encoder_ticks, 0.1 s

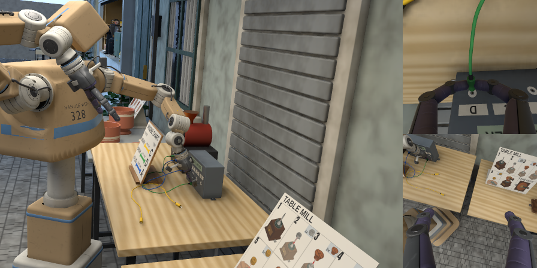R joints 21 125 27 142 -44 36 -134, 289 -260 468, 48 35 -81, 67 -74 7, 126, tips 0 -74 146, 0 74 147. L joints 75 43 -105 96 -60 -40 78, 445 360 55, 39 22 -90, -49 87 0, 7, tips 0 15 130, 0 -9 130. Torso joints 636. Base. Camera 760 -1346 710, -17 96 -23, 98 20 9
2284,3471,2359,3668,1546,2455,524,126,0,-74,146,0,74,147,2897,2543,855,3144,1366,1593,2934,7,0,15,130,0,-9,130,636,0,0,2048

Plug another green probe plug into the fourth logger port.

2284,3471,2359,3668,1546,2455,524,126,0,-74,146,0,74,147,2899,2545,856,3128,1380,1606,2908,0,0,7,126,0,3,123,636,0,0,2048
